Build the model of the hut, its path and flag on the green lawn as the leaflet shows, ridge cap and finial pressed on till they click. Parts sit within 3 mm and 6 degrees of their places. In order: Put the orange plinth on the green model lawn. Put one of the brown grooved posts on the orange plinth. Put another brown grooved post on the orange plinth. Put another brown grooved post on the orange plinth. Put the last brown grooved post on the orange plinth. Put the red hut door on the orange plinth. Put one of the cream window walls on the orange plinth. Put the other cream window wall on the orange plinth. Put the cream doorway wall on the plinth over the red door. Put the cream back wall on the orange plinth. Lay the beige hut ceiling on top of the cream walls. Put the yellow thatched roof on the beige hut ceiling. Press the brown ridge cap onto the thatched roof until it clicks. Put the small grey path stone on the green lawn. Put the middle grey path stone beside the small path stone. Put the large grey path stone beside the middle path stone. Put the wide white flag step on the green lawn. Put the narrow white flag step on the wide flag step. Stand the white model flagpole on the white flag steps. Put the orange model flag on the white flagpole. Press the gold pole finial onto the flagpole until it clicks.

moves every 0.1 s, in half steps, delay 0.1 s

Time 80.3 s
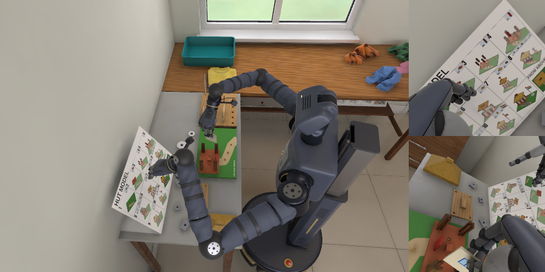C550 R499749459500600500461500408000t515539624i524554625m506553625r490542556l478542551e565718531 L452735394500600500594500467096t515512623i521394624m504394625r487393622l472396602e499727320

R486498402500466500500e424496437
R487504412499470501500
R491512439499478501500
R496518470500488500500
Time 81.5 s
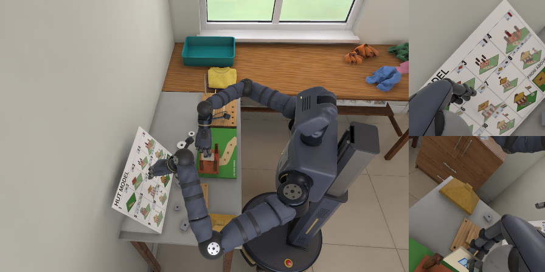C550 R495752434499600495494495400000t515539624i524554625m506553625r490542556l478542551e548722516 L452735393500600500594500467096t515512623i521394624m504394625r487393622l472396602e499728320

R501504501
R500508500
R501510499
R500510500
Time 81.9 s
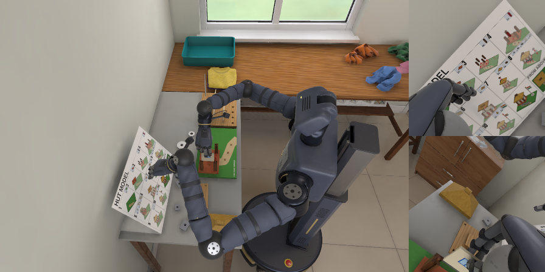C550 R495753434499600492496492400000t515539624i524554625m506553625r490542556l478542551e548724516 L452735394500600500594500467096t515512623i521394624m504394625r487393622l472396602e499728320

R500506500
hold
hold
R503500500500498500500t500508497m500496498r500501499
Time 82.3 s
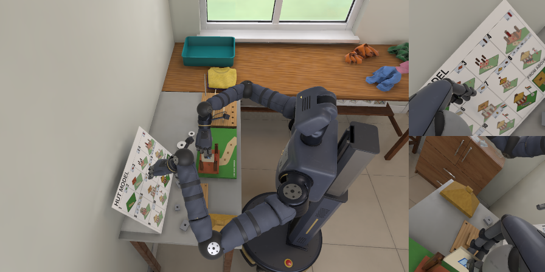C550 R495754434499600492496492400000t515539624i524554625m506553625r490542556l478542551e548724516 L452735394500600500594500467096t515512623i521394624m504394625r487393622l472396602e499728320

R503502500
R501502501
R501502501
R500504500
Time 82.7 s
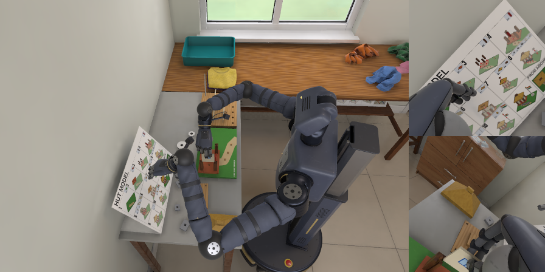C550 R496754434499600492497492400000t515539624i524554625m507553625r490543556l478542551e548725517 L452735394500600500594500467096t515512623i521394624m504394625r487393622l472396602e499728320

R500508500
R500510500
R500508500
R500504500
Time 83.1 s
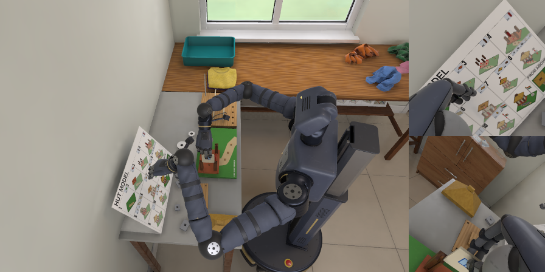C550 R496756434499600492497492400000t515539624i524554625m507553625r490543556l478542551e549726517 L452735394500600500594500467096t515512623i521394624m504394625r487393622l472396602e499728320

hold
hold
R500510500
R500520500
R501528501
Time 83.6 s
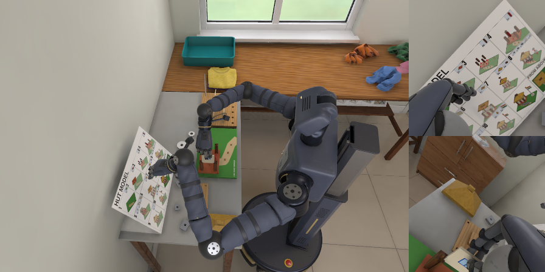C550 R496757434499600492497492400000t515539624i524554625m507553625r490543556l478542551e549726517 L452735393500600500594500467096t515512623i521394624m504394625r487393622l472396602e499728320

R501532501
R500534500
R500534500
R501534499e504512501
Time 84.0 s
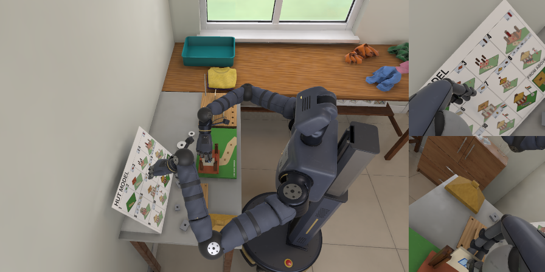C550 R496764434499600492497492400000t515539624i524554625m507553625r490543556l478542551e549730517 L452735394500600500594500467096t515512623i521394624m504394625r487393622l472396602e499728320

R501532501e504510501
R500526500e503510500
R500520500
R500510500
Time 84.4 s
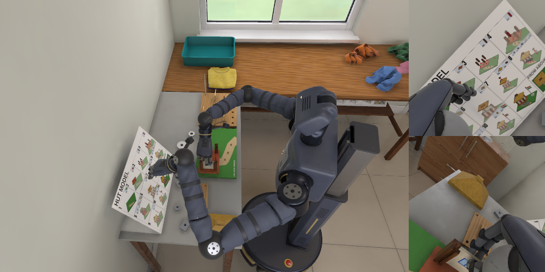C550 R496771434499600492497492400000t515539624i524554625m507553625r490543556l478542551e550733517 L452735394500600500594500467096t515512623i521394624m504394625r487393622l472396602e499728320

hold
hold
Rt500504499i500498499m500498499
Rt500501500i500499500m500499500
Rt500498500i500502500m500502500
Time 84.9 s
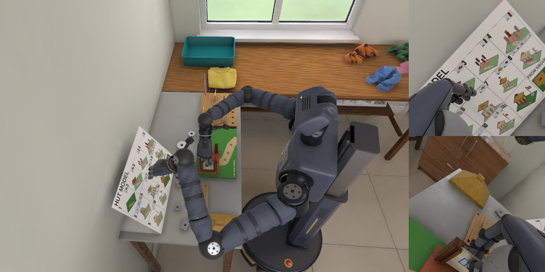C550 R496772434499600492497492400000t515539624i524554625m507553625r490543556l478542551e550733517 L452735393500600500594500467096t515512623i521394624m504394625r487393622l472396602e499728320

Rt500497500i500503500m500503500
Rt500496500i500504500m500504500
Ri500505500m500505500r500500501
Rm500504500r500499502l500499501
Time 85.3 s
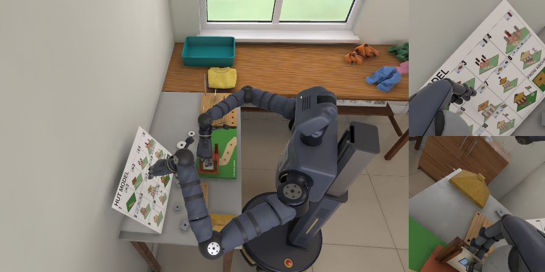C550 R496773434499600492497492400008t515535624i524558625m507557625r490543556l478542551e550733517 L452735393500600500594500467096t515512623i521394624m504394625r487393622l472396602e499728320

Rt500499500m500503500r500498506l501498505
Rr500499504l500498504
Rr500499506
R500490500r500499505l501499503
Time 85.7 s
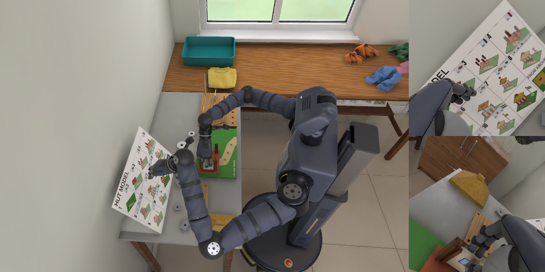C550 R496773434499600492497492400012t515533624i524561625m507561625r490541561l478539555e550733517 L452735393500600500594500467096t515512623i521394624m504394625r487393622l472396602e499728320

R501472501l501499503
R503460514500506500500t500496500i500504500m500504500
R505460540501516499500r500500501l500500502
R508464568501526499500i500503500
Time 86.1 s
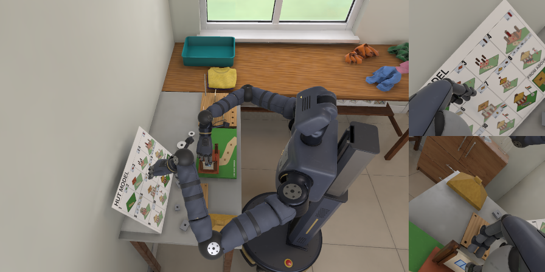C550 R496767436499600492495492400014t515533624i524561625m507562625r490540565l479538558e551731518 L452735393500600500594500467096t515512623i521394624m504394625r487393622l472396602e499728320

R512472592501534501500e566476562
R513482605503536500500e578480563
R511488606501536499500e577486553
R510494608501536499500e580488548
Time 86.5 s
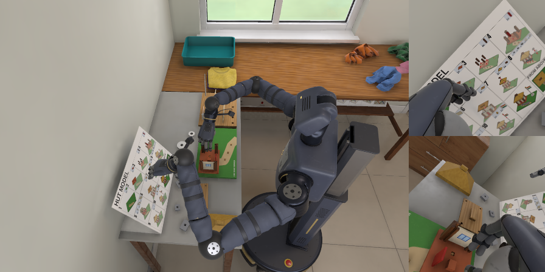C550 R498761454497600494472493404020t515530624i524564625m507565625r490540566l479539559e564726530 L452735394500600500594500467096t515512623i521394624m504394625r487393622l472396602e499728320

R510496608501534499500
R510498608501534499500
R510500608501534499500
R509502609501534499500
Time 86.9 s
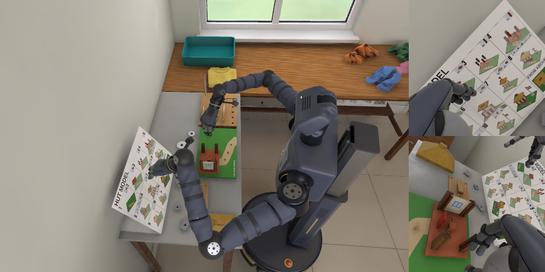C550 R501760481496600495444494417020t515530624i524564625m507565625r490540566l479539559e585724540 L452735394500600500594500467096t515512623i521394624m504394625r487393622l472396602e499728320

R509504609503534497500
R507504608503534497500e555488513
R507506608501534499500e552488511
R509506609501534499500e547492508
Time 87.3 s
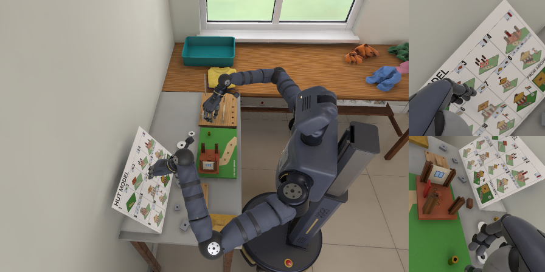C550 R502761503497600497427496432020t515530624i524564625m507565625r490540566l479539559e595723543 L452735394500600500594500467096t515512623i521394624m504394625r487393622l472396602e499728320

R510508608501534499500
R509508606501534499500
R507508608501536499500
R507510608501536499500
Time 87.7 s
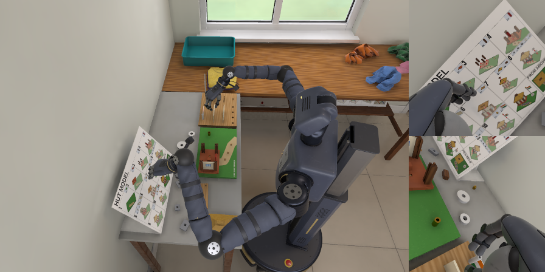C550 R504762527497600498411497454020t515530624i524564625m507565625r490540566l479539559e604722544 L452735394500600500594500467096t515512623i521394624m504394625r487393622l472396602e499728320

R507510608501534499500
R506512609503534497500
R506514606503536497500
R506518603501536499500e497496500
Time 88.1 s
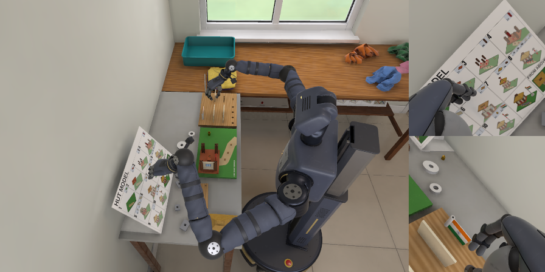C550 R506765554499600499402499483020t515530624i524564625m507565625r490540566l479539559e607723544 L452735394500600500594500467096t515512623i521394624m504394625r487393622l472396602e499728320

R507522599501534499500
R505526576501528499500
R502530545501518499500
R500524520
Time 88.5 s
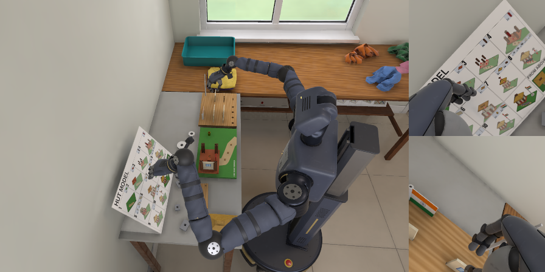C550 R508770572500600499400500504020t515530624i524564625m507565625r490540566l479539559e605723544 L452735394500600500594500467096t515512623i521394624m504394625r487393622l472396602e499728320

R499510504501502501500
R501502499
R501500499
hold
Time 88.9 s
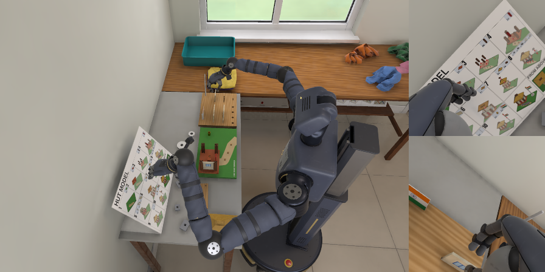C550 R508773575500600500400500508020t515530624i524564625m507565625r490540566l479539559e605724544 L452735394500600500594500467096t515512623i521394624m504394625r487393622l472396602e499728320

R499504499
R499510499
R500514497
R501518499
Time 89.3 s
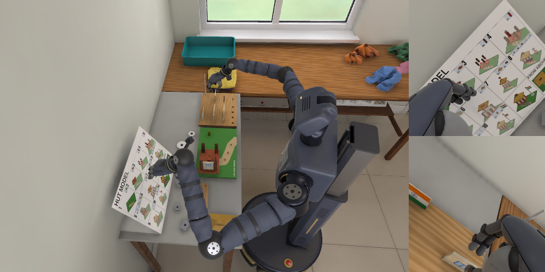C550 R508774575500600500400500508020t515530624i524564625m507565625r490540566l479539559e605724544 L452735394500600500594500467096t515512623i521394624m504394625r487393622l472396602e499728320

R501518501
R500514500
R500508500
hold
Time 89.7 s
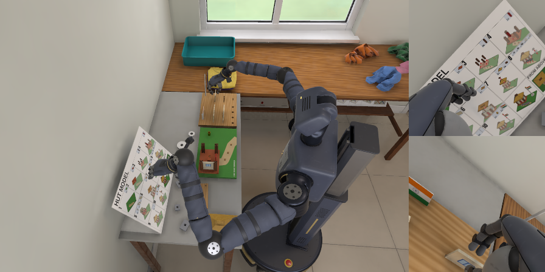C550 R508778575500600500400500508020t515530624i524564625m507565625r490540566l479539559e605725544 L452735394500600500594500467096t515512623i521394624m504394625r487393622l472396602e499728320

hold
Rt500505500i500496500m500496500
Ri500495500m500495500
Rt500505500i500495500m500495500
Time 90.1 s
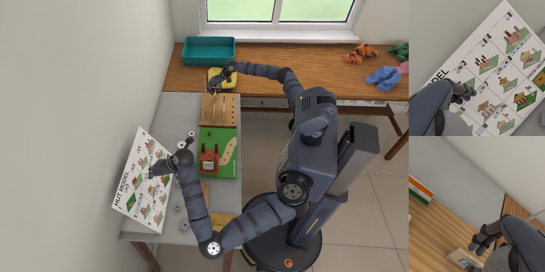C550 R508778575500600500400500508016t515532624i524562625m507563625r490540566l479539559e605725544 L452735394500600500594500467096t515512623i521394624m504394625r487393622l472396602e499728320

Rt500505500i500495500m500494500
Rt500504500i500495500m500495500
Rt500504500i500495500m500494500
Rt500504500i500495500m500494500
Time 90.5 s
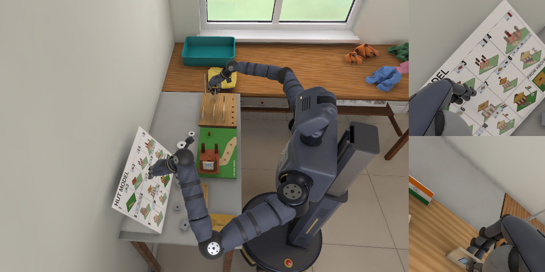C550 R508778575500600500400500508004t515537624i524556625m507556626r490540566l479539559e605725544 L452735394500600500594500467096t515512623i521394624m504394625r487393622l472396602e499728320

Rt500502500i500496500m500497500
Rt501505498i499498499m499498498r500500499l500501500
Rt501510496i499498498m499497497r500500497l501501498
R500498500
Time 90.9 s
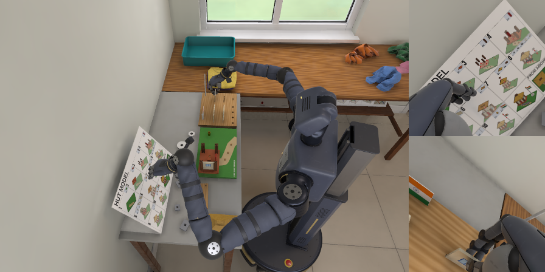C550 R508778575500600500400500508001t515538625i524554626m506554626r490540565l478539559e605725544 L452735394500600500594500467096t515512623i521394624m504394625r487393622l472396602e499728320

R500486500t501509497i499496498m500495498r500500497l501501497
R500470497i499495499r500500497
R506458486500492500500l500500498
R510450470500482500500r500500497l500500498
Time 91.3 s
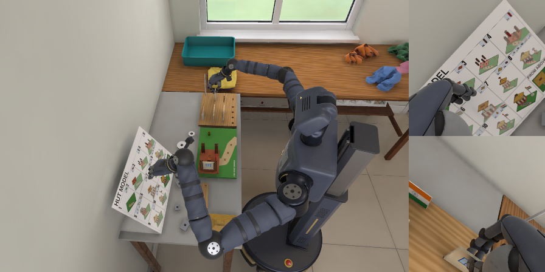C550 R508772573500600500400500505000t515539624i524554626m507554625r490540561l479540555e606724544 L452735394500600500594500467096t515512623i521394624m504394625r487393622l472396602e499728320

R510446451500472500500
R509446432500464500500r500501497l500501498
R502454417499462499500
R495462409499462499500r500501498l500501498e500488500
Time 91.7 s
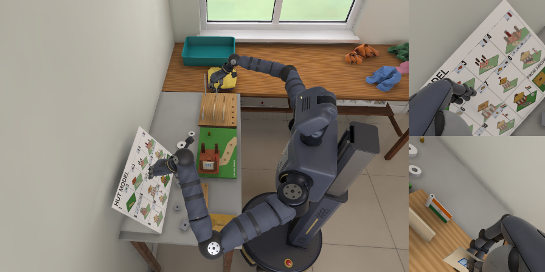C550 R510762562500600501401500484000t515539624i524554626m507554625r490540559l479541553e608722544 L452735394500600500594500467096t515512623i521394624m504394625r487393622l472396602e499728320

R491472405499462499500e492488500
R490476401499462499500
R487482398500462500500r500501499l500501499
R486484397499462501500
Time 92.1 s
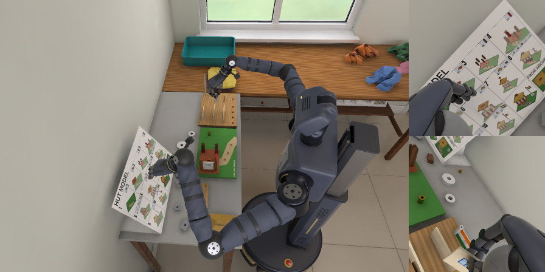C550 R508756540500600501410500456000t515539624i524554626m507554625r490541557l478541552e606720544 L452735394500600500594500467096t515512623i521394624m504394625r487393622l472396602e499728320

R486488394497462500500
R486490394499462499500r499501499
R484490395500462500500
R483488394500462500500e442496489
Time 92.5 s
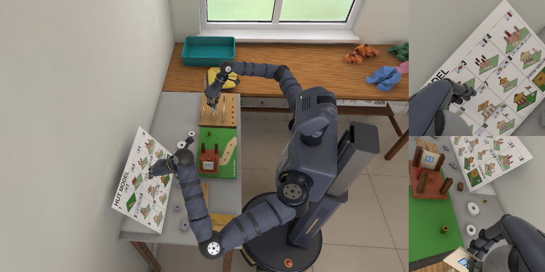C550 R505754517500600500427500432000t515539624i524554626m507554625r490542556l478542551e599721544 L452735394500600500594500467096t515512623i521394624m504394625r487393622l472396602e499728320

R484490392499462499500e439494487
R486492394499462499500e439498484
R487494395500462500500
R489492397499462501500
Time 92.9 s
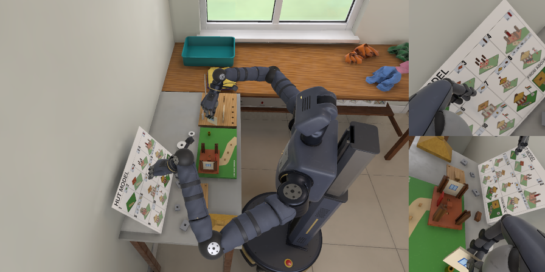C550 R501752493500600501450501414000t515539624i524554626m507554625r490542556l478542551e585720541 L452735393500600500594500467096t515512623i521394624m504394625r487393622l472396602e499728320

R488492399497462500500
R488494402499462499500
R490494409500464500500e431494461
R492496421499468501500
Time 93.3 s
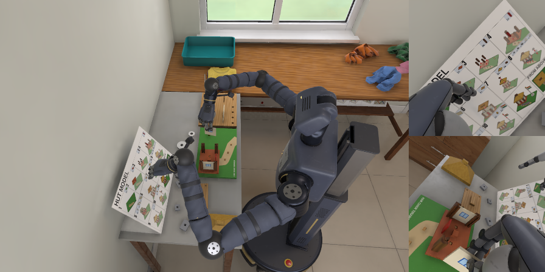C550 R499750471500600500477500403000t515539624i524554626m507554625r490542556l478542551e569721534 L452735394500600500594500467096t515512623i521394624m504394625r487393622l472396602e499728320

R496504450499478501500
R499512479500486500500
R500510494
hold
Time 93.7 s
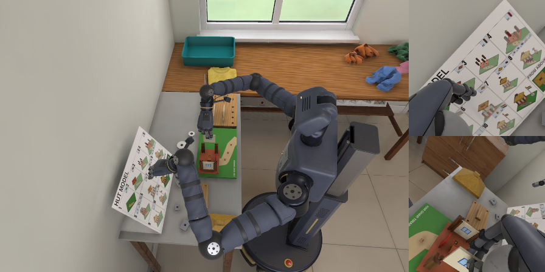C550 R498752462500600500492500400000t515539624i524554626m507554625r490542556l478542551e560721528 L452735394500600500594500467096t515512623i521394624m504394625r487393622l472396602e499728320

hold
hold
R500500503494500500500
R499500504490498498500
R499502504490496498500
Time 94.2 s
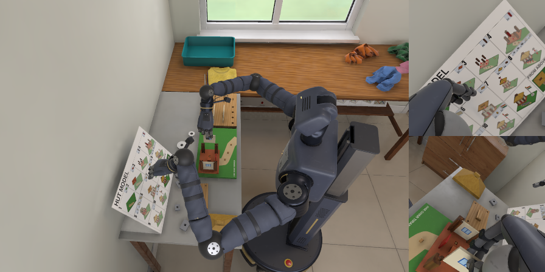C550 R498752462500600498492498400000t515539624i524554626m507554625r490542556l478542551e560722528 L452735393500600500594500467096t515512623i521394624m504394625r487393622l472396602e499728320

R500502503490498498500
R501504501
R500510500497500500500
R500512500
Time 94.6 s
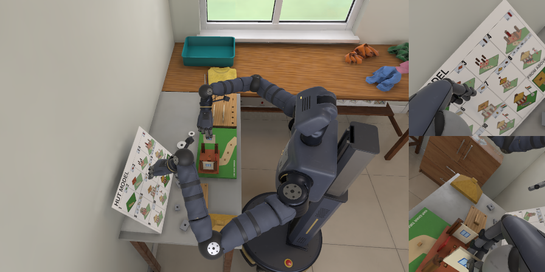C550 R498752462501600492493492401000t515539624i524554626m507554625r490542556l478542551e561724528 L452735394500600500594500467096t515512623i521394624m504394625r487393622l472396602e499728320

R500510500
Rt500508498i499495498r500501500
hold
hold
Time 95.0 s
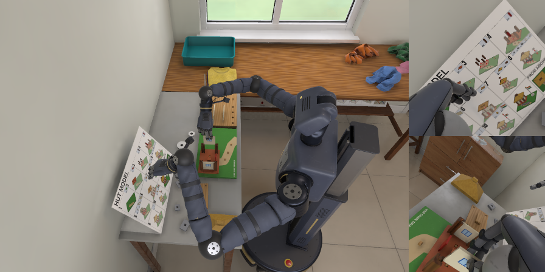C550 R498754462501600491494491401000t515539624i524554626m507554625r490543556l478542551e562726528 L452735394500600500594500467096t515512623i521394624m504394625r487393622l472396602e499728320

hold
R503502500
R503502500501500501500
R500502500
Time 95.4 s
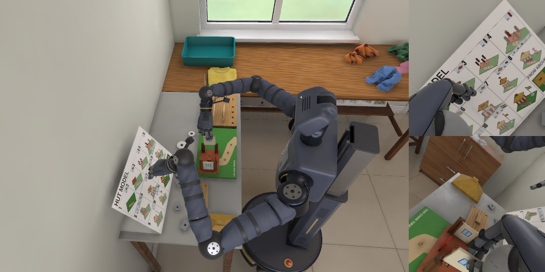C550 R498754462501600491494491401000t515539624i524553625m507554625r490543556l478542551e562726529 L452735394500600500594500467096t515512623i521394624m504394625r487393622l472396602e499728320

R500504500
R500508500
R500510500
R500510500
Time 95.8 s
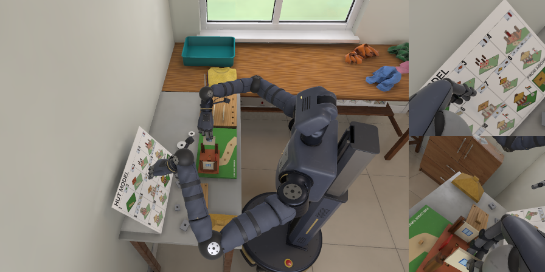C550 R498755462500600492494492401000t515539624i524553625m507553625r490543556l478542551e562726529 L452735393500600500594500467096t515512623i521394624m504394625r487393622l472396602e499728320

R500506500
hold
hold
R500494500
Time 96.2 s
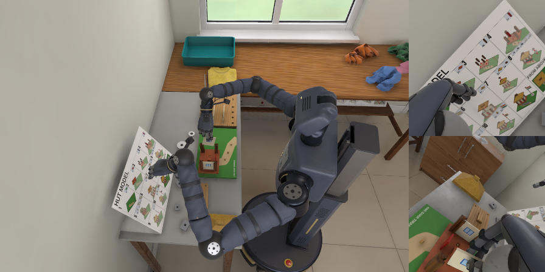C550 R498756462501600492494492401000t515538625i524553625m507553625r490543556l478542551e562727529 L452735394500600500594500467096t515512623i521394624m504394625r487393622l472396602e499728320

R500486500
hold
R500496500
hold
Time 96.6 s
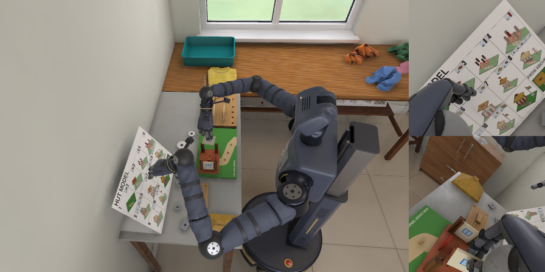C550 R498755462500600492494492401000t515538625i524553625m507554625r490543556l478542551e562726529 L452735394500600500594500467096t515512623i521394624m504394625r487393622l472396602e499728320

hold
hold
R499498499500500492500
R496498499500502486500
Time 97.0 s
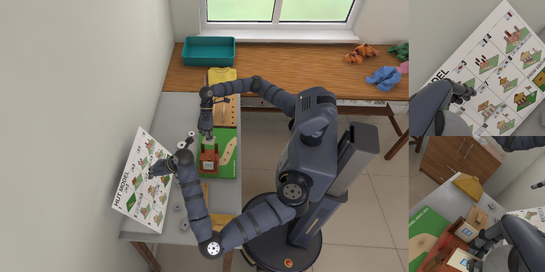C550 R498755462501600492494492401000t515538625i524553625m507554625r490543556l478542551e562726529 L452735394500600500594500467096t515512623i521394624m504394625r487393622l472396602e499728320

R494500500502504484500
R494500500502504484500
R496498499502502484500
R497500500502502484500e486490489
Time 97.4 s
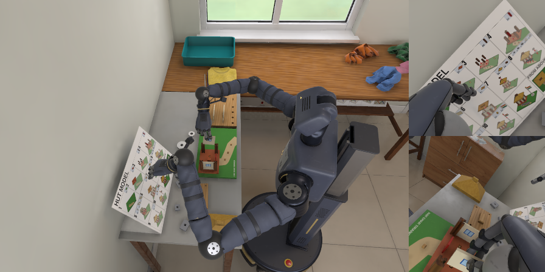C550 R497754462512599492491493401000t515538625i524553625m507554625r490543556l478542551e558725526 L452735394500600500594500467096t515512623i521394624m504394625r487393622l472396602e499728320

R497502500502502490500
hold
hold
hold
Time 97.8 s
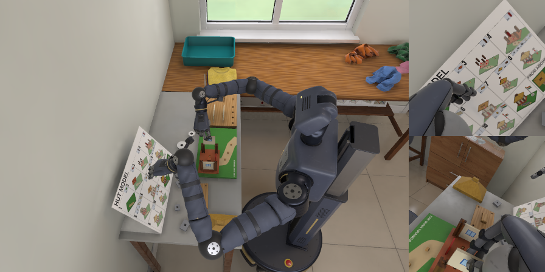C550 R497755462519598493489495401000t515538625i524553625m507554625r490543556l478542551e556724524 L452735394500600500594500467096t515512623i521394624m504394625r487393622l472396602e499728320

R501500501
R503502500500502500500t501510497i499497499m499496498
hold
R501502501
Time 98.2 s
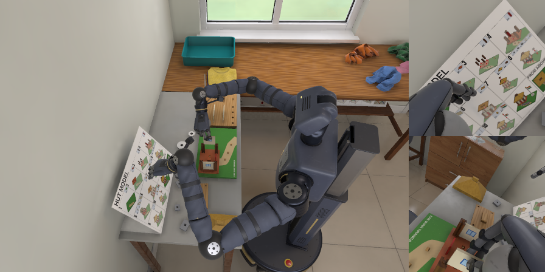C550 R497755462519598493488495401000t515539625i524554625m507554625r490543556l478542551e556724524 L452735393500600500594500467096t515512623i521394624m504394625r487393622l472396602e499728320

R500506500
R500508500
R500508500
R500508500
